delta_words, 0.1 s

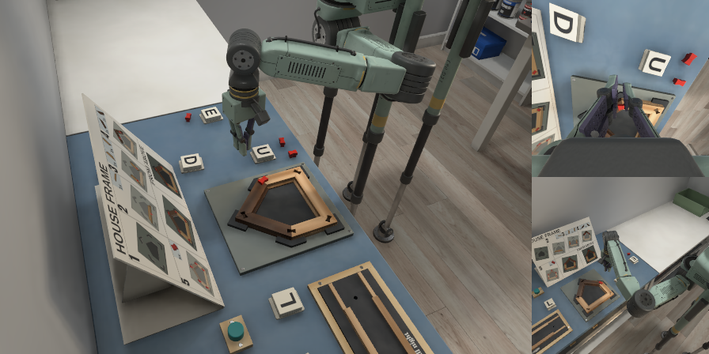R -29 657 745, 0 100 0, 82 1 57, 8. Base. Camera 755, 3 72 70, 100 -4 0

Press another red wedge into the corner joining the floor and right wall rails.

R left 33 away 42 cw 8 open 7 B500500500
